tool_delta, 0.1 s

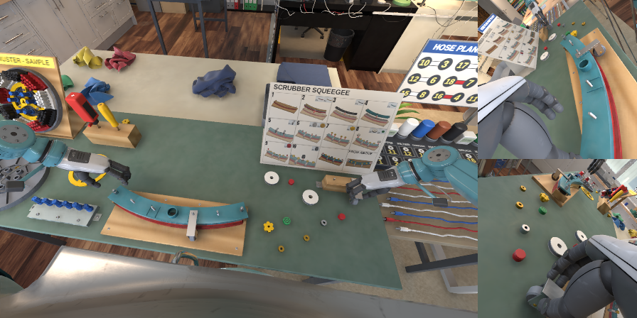R 395 597 276, -5 100 1, -99 -5 14, 26, tips 15 27 125, 24 68 125, 6 67 126. L -373 509 276, 0 100 0, -98 0 -21, 63, tips 15 -8 125, 23 -85 126, 7 -85 126. Base. Camera 651, 0 82 58, 100 0 0

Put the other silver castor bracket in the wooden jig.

R500500500500500500493t501507499i500497500m500496499 Lt500500500i500500500m500500500
